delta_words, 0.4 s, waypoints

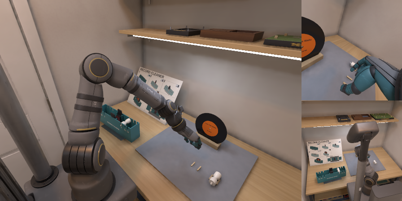R 191 514 515, 22 95 23, 70 1 -71, 28, tips 13 11 105, 12 68 105, 5 36 62. Base. Camera 627, 0 49 87, 100 0 0

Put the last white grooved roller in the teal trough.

R right 92 down 41 near 99 tipaway 1 cw 1 tipright 1 open 1t500500500i500500500m500500500
